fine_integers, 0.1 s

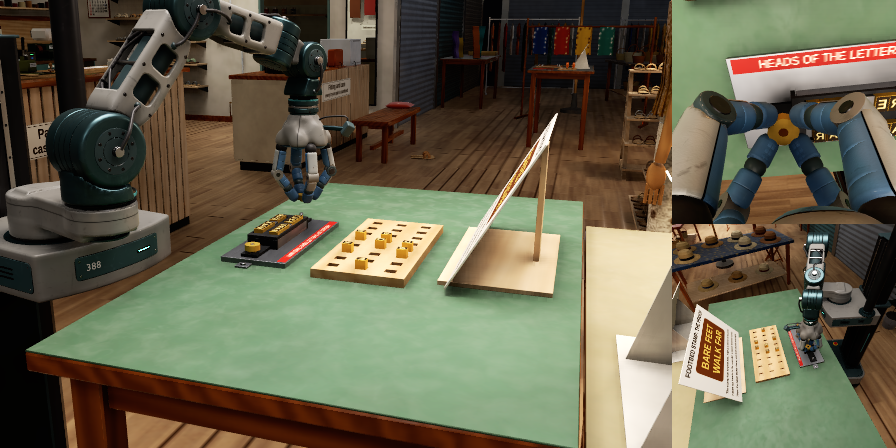R 311 406 81, 0 -1 -100, -63 -78 0, 22, tips 0 -21 157, 20 0 157, 0 20 157, -21 0 157. Base. Camera 1077 -753 400, -49 83 -27, 86 51 0
31057,40591,8122,29562,-10464,17,2182,0,-2081,15680,2003,0,15732,0,2001,15710,-2070,0,15691,0,0,0

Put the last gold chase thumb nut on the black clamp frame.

29041,42989,7107,30335,-8265,-120,686,0,-1356,15357,793,0,15187,0,921,15260,-992,0,15239,-1,1,-2
